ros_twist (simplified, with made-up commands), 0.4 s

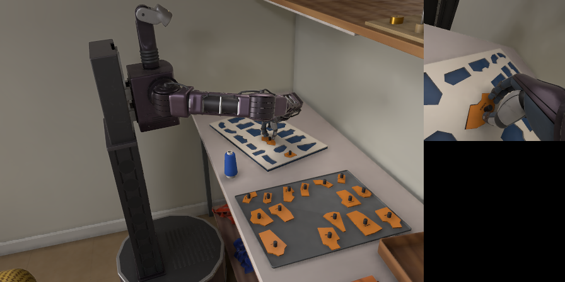R 485 -75 36, -2 1 -100, -40 92 2, 24, tips 13 21 105, 20 58 106, 5 58 106, -9 34 55, -18 33 50. Base. Camera -91 -1298 782, 22 84 -49, 95 -30 -8

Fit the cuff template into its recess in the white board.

twist: {linear: {x: -0.047, y: -0.100, z: 0.040}, angular: {x: 0.00, y: 0.00, z: -0.31}}
gripper: {position: 0.024}
thumb: {thumb_x: 0.000, thumb_y: 0.000, thumb_z: 0.000}
index: {index_x: 0.000, index_y: 0.000, index_z: 0.000}
middle: {middle_x: 0.000, middle_y: 0.000, middle_z: 0.000}
ring: {ring_x: 0.000, ring_y: 0.000, ring_z: 0.000}
little: {little_x: 0.000, little_y: 0.000, little_z: 0.000}
cmd_vel: {linear: {x: 0.000, y: 0.000}, angular: {z: 0.000}}
